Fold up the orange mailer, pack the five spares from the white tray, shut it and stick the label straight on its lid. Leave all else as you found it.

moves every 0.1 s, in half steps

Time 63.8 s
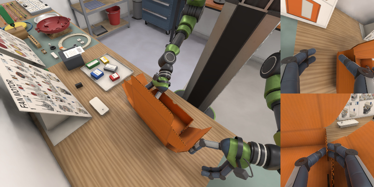C554 R507636342428547448441498581000t500492644i512507645m488506646e577579455 L552623273430571492446454570059t500538646i512462647m488463646e635583343

L433480593493490519500t500501499
L434496590488490514500
L440510585484492511500
L444524579481494505500
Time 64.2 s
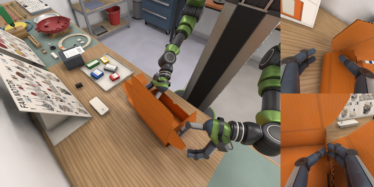C554 R507636342428547448441498581000t500492644i512507645m488506646e577579455 L543621284425565487446452569059t500538645i512462647m488463646e640583353

L451534569480496499500
L462540553477496496500t500502501
L476544537475496494500
L487546520472496493500
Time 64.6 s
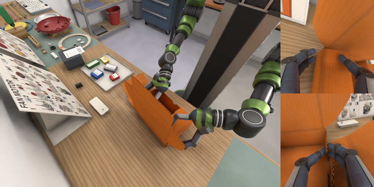C554 R507636342428547449441498581000t500492644i512507645m488506646e577579455 L536625294426563478444460573059t500538645i512462647m488463646e644583357

L495546507468496491500
L502542498467498487500
L505538493467498485500
L505528493476500488500
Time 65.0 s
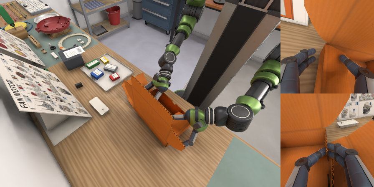C554 R507636342428547449441498581000t500492644i512507645m488506646e577579455 L535632295430562465441477577061t500541646i512462647m488463646e646583358

L503516495485500493500t500499500
Lt500498500
hold
Lt500498500
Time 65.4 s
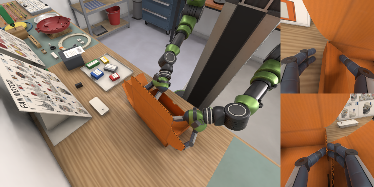C554 R507636342428547449441498581000t500492644i512507645m488506646e577579455 L536634294432562461440484578061t500540646i512462647m488463646e647582358

Lt500498500
L498502500498500498500t500499500i500504500m500504500
L494504503491500493500t500500499i500505500m500505500
L492508503482500491500t500501500i500505500m500505500
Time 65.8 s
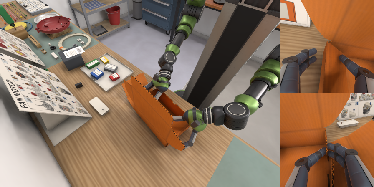C554 R507636342428547449441498581000t500492644i512507645m488506646e577579455 L536634294432562460440485579058t500540645i512465647m488465647e647582358

L492510503478500490500t500501500i500505500m500505500
L496512503478500490500t500500501i500505500m500505500
L498512500481500493500i500505500m500505500
L500512498485500496500i500505500m500505500
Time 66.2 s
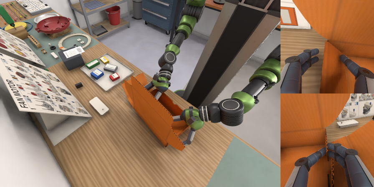C554 R507636342428547449441498581000t500492644i512507645m488506646e577579455 L535636294435560453440498580053t500541646i512471647m488471647e648582358

L502510498t500500499i500505500m500505500
L501508496t500500499i500505500m500505500
Li500505500m500505500
L500506498t500499500i500505500m500505500
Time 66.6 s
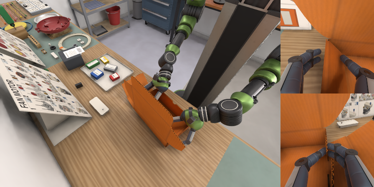C554 R507636342428547449441498581000t500492644i512507645m488506646e577579455 L535637294435559451440500580048t500542645i512477647m488477647e648582358

Lt500499501i500505500m500505500
L500504500i500505500m500505500
Li500505500m500505500
Lt500499500i500505500m500505500
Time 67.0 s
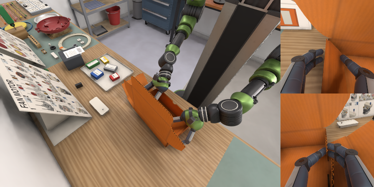C554 R507636342428547449441498581000t500492644i512507645m488506646e577579455 L536637294435559451440500580042t500542646i512483647m488483647e648582358

Lt500500499i500505500m500505500
Lt500500499i500505500m500505500
Li500506500m500505500
Li500506500m500505500
L498502500500500500500t500494500i500504498m500503498
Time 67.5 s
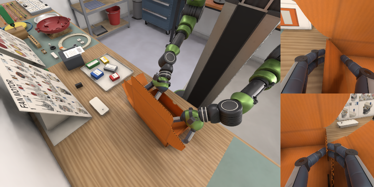C554 R507636342428547449441498581000t500492644i512507645m488506646e577579455 L536637294435559451439500580039t500543645i512487647m488487647e648582358

L498502500507500505500t500484499i500509496m500509496
L498502500514500512500t500475496i500515492m500515493
L500502500518500513500t500476495i500518491m500517492
L500502500516500513500t500481495i500522490m500522490
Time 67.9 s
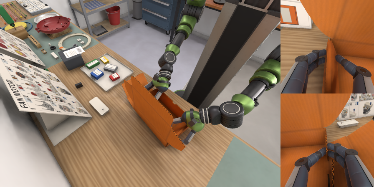C554 R507636342428547449441498581000t500492644i512507645m488506646e577579455 L536637293433558454439493579018t500526643i512492645m488491645e647582358

L499502504505502503500i500522491m500524490
L497502507493502495500t500488497
L495502509486502488500
L495502509485500486500
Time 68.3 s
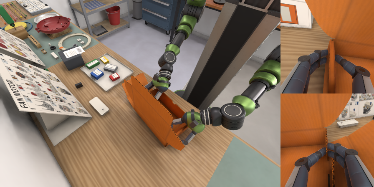C554 R507636342428547449441498581000t500492644i512507645m488506646e577579455 L536637293433558454440493579015t500526643i512495646m488494646e647582358

L497504509488500490500
L497504509i500520490
hold
hold
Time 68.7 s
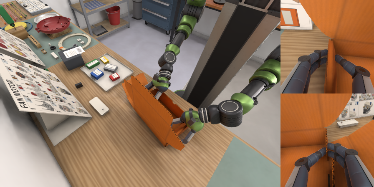C554 R507636342428547449441498581000t500492644i512507645m488506646e577579455 L536637293435558451439500579015t500526643i512494646m488494646e648582358

hold
L495500507
L493496509
L493494509500504498500
L495492509
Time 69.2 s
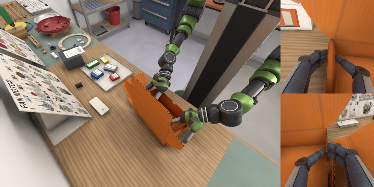C554 R507636342428547449441498581000t500492644i512507645m488506646e577579455 L535637293435558451439500579015t500526643i512494647m488494646e648582358

L497492507
L497494507
L497496507
hold
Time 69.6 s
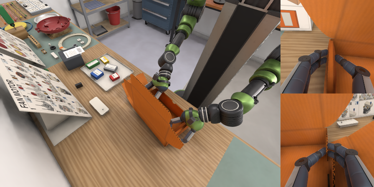C554 R507636342429547448441498581000t500492644i512507645m488506646e577579455 L535636293435559451440500580015t500526643i512495646m488494646e648582358

hold
hold
L499500506507500505500
L501502504514500510500
L501504504518500513500
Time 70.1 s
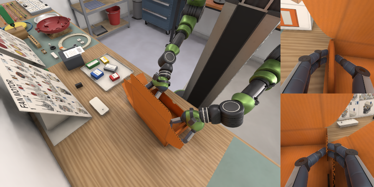C554 R507636342429548448441498581000t500492644i512507645m488506646e577579455 L535636293434559453440496580015t500526644i512495646m488494646e647582358

L500504502521502515500
L500502502521502515500
L500502502521502515500
L501500504516502513500
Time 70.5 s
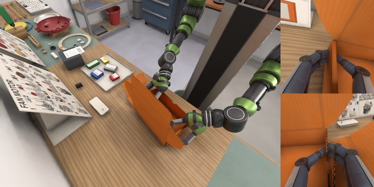C554 R507636342429548448441498581000t500492644i512507645m488506646e577579455 L536637292430558459441483579014t500527644i512497646m488494646e646583357

Li500516491m500521489
L499498506507500505500
hold
hold
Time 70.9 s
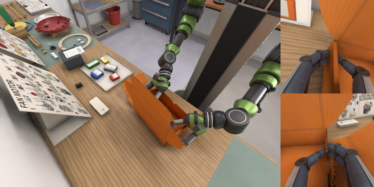C554 R507636342429548448441498581000t500492644i512507645m488506646e577579455 L536637292428558461441479578014t500527644i512498645m488494646e645583357

hold
L497500507t500494502
Lt500493503m500521488
Lt500492503i500514492
Lt500490501m500520489
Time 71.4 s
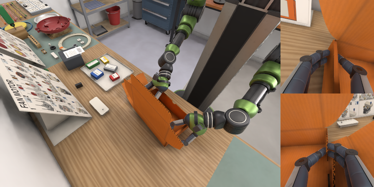C554 R507636342429548448441498581000t500492644i512507645m488506646e577579455 L536637292428557461441479578014t500528648i512499645m488495646e645583357

hold
Lt500490500
Li500513493
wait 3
L494500511496502490500t500493499i500510495m500516492
L491500516495502481500t500498500i500503499m500505498
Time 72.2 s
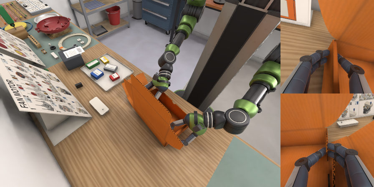C554 R507636342429547449441498581000t500492644i512507645m488506646e577579455 L536637292429558461441480578015t500528650i512498646m488494647e645583357

L487502518493504471500t500501500i500499500m500499500
L487506518494504465500t500503499i500499499m500499499
L488508514494502463500t500505499i500500498m500499498
L490512512494502465500t500504499i500501498m500500498
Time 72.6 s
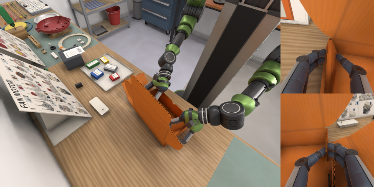C554 R507636342428547449441498581000t500492644i512507645m488506646e577579455 L534637294439568460440493580027t500532649i512489648m488487648e645583356

L493510507497500472500t500503497i500490498m500491498
L495508505t500498496i500489498m500490498
Lt500494496i500489498m500491498
Lt500494497i500498500m500499500
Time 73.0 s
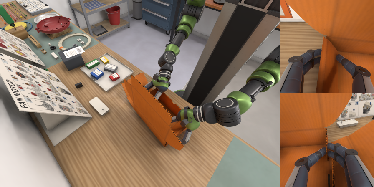C554 R507636342428547449441499581000t500492644i512507645m488506646e577579455 L534639295445573459440500580036t500531645i512478646m488477646e643583354

Lt500491498i500507500m500507500
Lt500484496i500515497m500515497
Lt500478493i500520494m500519494
Lt500483494i500517494
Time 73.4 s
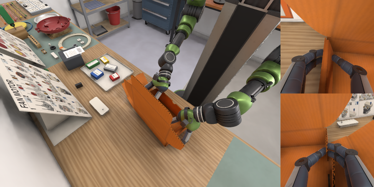C554 R507636342429547448441498581000t500492644i512507645m488506646e577579455 L534639295446573459440500580017t500518642i512485646m488484645e643583354

L498500502500502500500t500491498i500514496m500513496
L499500504t500497500i500510498m500509498
Lt500500501i500507499m500506499
L499500504500500498500t500503501i500504499m500503499
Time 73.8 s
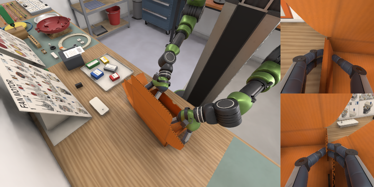C554 R507636342429547448441498581000t500492644i512507645m488506646e577579455 L534639295445573459440500580018t500520644i512485647m488485646e643583354

L497504505494500491500t500504501i500503499m500502499
L497506505489500482500t500504501
L496508503484500476500t500503501i500502499m500501499
L498508500481500475500m500501500
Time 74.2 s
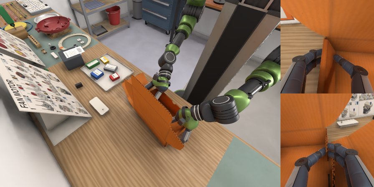C554 R507636342429547448441498581000t500492644i512507645m488506646e577579455 L534639295451575455440509580024t500525645i512484647m488484646e642583353

L498508500485500482500t500501500i500502499
Lm500500501
hold
Li500502500
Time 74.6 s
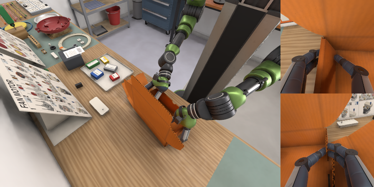C554 R507636342428547448441498581000t500492644i512507645m488506646e577579455 L534640295456575451441517579025t500526645i512483647m488484647e642583352

hold
hold
hold
L500502498500500498500t500495499i500506498m500504498
Lt500487496i500512495m500510496
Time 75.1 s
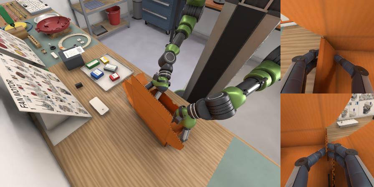C554 R507636342428547448441498581000t500492644i512507645m488506646e577579455 L534640295456575451441517579026t500526645i512483647m488484647e642583352

L500502498497500496500t500479492i500518492m500515493
Lt500479492i500519492m500515493
Li500519493m500515494
L500500500502500502500i500519493
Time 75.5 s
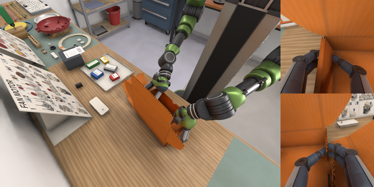C554 R507636342429547448441498581000t500492644i512507645m488506646e577579455 L534640294457575450441519579013t500517643i512486645m488489645e641583352

L500500500512500508500i500520492m500515494
L500500502518500513500t500488495i500520492m500515494
L502500502523502516500t500491497i500519492m500515494
L502498502525502518500
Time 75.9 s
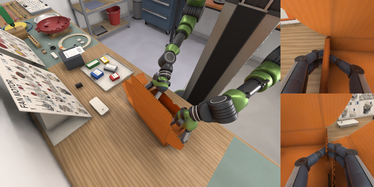C554 R507636342429547448441498581000t500492644i512507645m488506646e577579455 L534640293453576455440510579004t500512641i512491645m488492644e641583352

L502500502528502520500
L500500502528500520500
L500500502528500522500t500489496
L500500500528500520500
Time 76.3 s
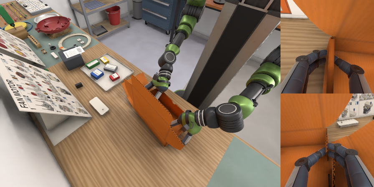C554 R507636342429547448441498581000t500492644i512507645m488506646e577579455 L535640293446576466440493580004t500513642i512493645m488492645e641583352

L500502502526500520500
L500502502523500518500i500514493
L500502502521500517500
L498502502518500513500t500487494i500512494
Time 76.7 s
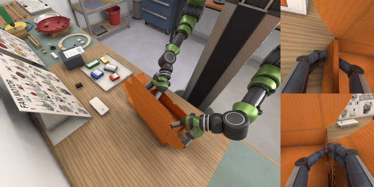C554 R507636342429547448441498581000t500492644i512507645m488506646e577579455 L535640293439575474441480578005t500514643i512494644m488491645e640583352

L499500504514500510500
hold
hold
hold
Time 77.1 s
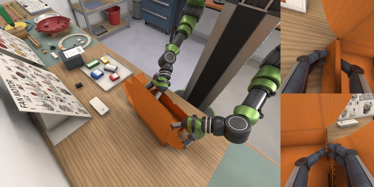C554 R507636342429547448441498581000t500492644i512507645m488506646e577579455 L535640293436573478442472577005t500515643i512495644m488491645e639583351

hold
L497500507490498500500t500488494i500510495m500513495
L497500509476498500500t500490496i500508496m500511496
L498500511463496498500t500492497i500507497m500509497
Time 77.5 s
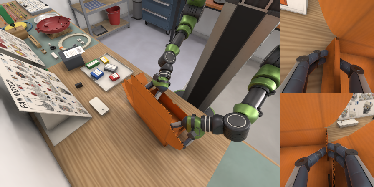C554 R507636342429547448441498581000t500492644i512507645m488506646e577579455 L535640293436572473442478578005t500515643i512494644m488491645e640583352

L498500511457496499500t500493497i500506497
L498500511455496500500t500494498m500510497
L497500509458498501500t500495498m500509497
L499500508466500504500m500508497
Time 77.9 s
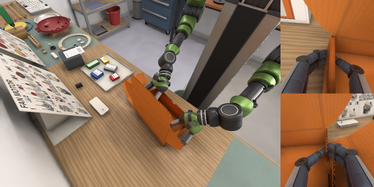C554 R507636342429547448441498581000t500492644i512507645m488506646e577579455 L535640293437564456440496580005t500514643i512492645m488492645e645583356

L499504506477500508500t500496498m500507497
L499508504
L499514504t500494498i500510496m500508497
L499520504m500508498
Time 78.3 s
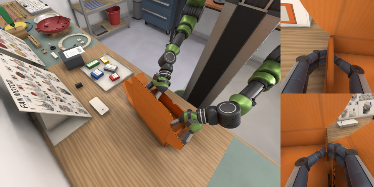C554 R507636343428547449441498581000t500492644i512507645m488506646e577579455 L535640293436561453440499580005t500515643i512493645m488492645e646583356

L499524506495500505500
L499526506t500493497i500507497
L497530507
hold
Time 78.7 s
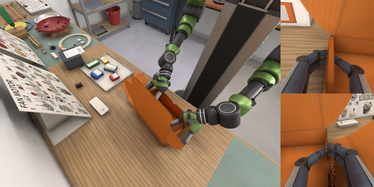C554 R507636343428547449441498581000t500492644i512507645m488506646e577579454 L535640293437562453440500580005t500515643i512493645m488493645e645583356

hold
hold
hold
Rt500510495i500492496m500492496 L497522507
Rt500499500i500499500m500499500 L497518507
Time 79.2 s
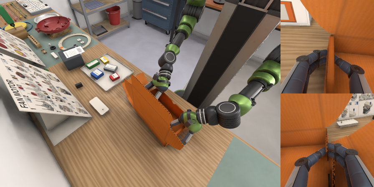C554 R507636343428547449441499581000t500492644i512507646m488507646e577579454 L535640293438563454440500580005t500515643i512493645m488493645e645583356

Rt500498500i500501500m500501500 L497514507
R504508497t500498500i500503500m500503500 L497510507
R506478499497500496500t500497500i500504500m500504500
R506442501501500492500t500492500i500509500m500510500
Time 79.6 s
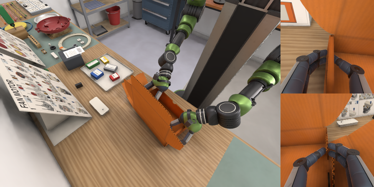C554 R507636343430550449441499581005t500488644i512511646m488510646e577579455 L535640293437563453440500580005t500515643i512493645m488493646e646583356

R507414503505500483500t500483501i500516501m500517500
R506404511512498476500t500476501i500522501m500524500
R500416526521500466500t500480501i500521501m500521500
R492428536523500459500i500514500
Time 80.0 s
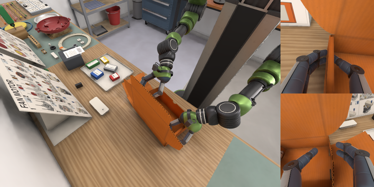C554 R509624344436559450440502580047t500467646i512530647m488531647e580578457 L535640293437562454440500580005t500515643i512493645m488493646e646583356

R475434555523500457500
R455438571521500454500t500498500
R434448588515498455500
R414458600509498458500t500499500
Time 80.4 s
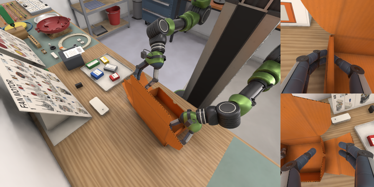C554 R503614355455578458441509580058t500462646i512537647m488537646e583579450 L535640293437562454440500580005t500515643i512493645m488493646e646583356

R398474603504496463500
R386490603499496468500
R380512596495498472500
R379534586490498475500
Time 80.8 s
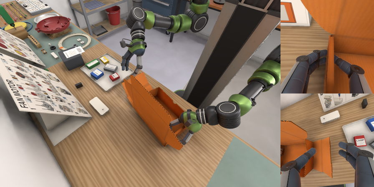C554 R487612369470584456441520579059t500461646i512537647m488537646e576582436 L535640293437562454440500580005t500515643i512493645m488493646e646583356

R399568562487500482500
R425602533484502487500
R457598511
R480568499
